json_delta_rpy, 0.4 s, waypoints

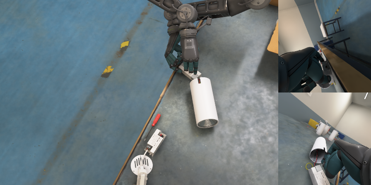R 456 262 60, 30 22 -93, 87 33 36, 0, tips 21 44 80, 18 47 124, 6 43 75, -10 40 66. L 422 209 18, 42 85 -33, -89 45 3, 26, tips 15 -18 124, 15 -75 125, 7 -43 74, -10 -40 66. Base. Camera 1242 498 1352, -42 -27 -87, -42 90 -8

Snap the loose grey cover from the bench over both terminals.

{"right": {"position": {"x": -0.3, "y": 1.8, "z": -3.7}, "rotation": {"roll": 0.0, "pitch": 0.0, "yaw": 0.2}, "thumb": {"thumb_x": 0.0, "thumb_y": 0.1, "thumb_z": -0.2}, "index": {"index_x": -0.4, "index_y": 0.9, "index_z": -0.1}, "middle": {"middle_x": 0.3, "middle_y": 0.1, "middle_z": 0.4}, "ring": {"ring_x": -0.1, "ring_y": 0.2, "ring_z": 0.1}}, "left": {"position": {"x": 0.3, "y": 0.0, "z": 0.2}, "grip": 0.22, "thumb": {"thumb_x": 0.0, "thumb_y": -5.1, "thumb_z": 0.0}, "index": {"index_x": 0.0, "index_y": -0.2, "index_z": 0.0}, "middle": {"middle_x": 0.0, "middle_y": -0.3, "middle_z": -0.2}, "ring": {"ring_x": 0.0, "ring_y": 0.1, "ring_z": -0.6}}, "base": {"forward": 0.0, "left": -0.1, "turn_left": 0.0}}
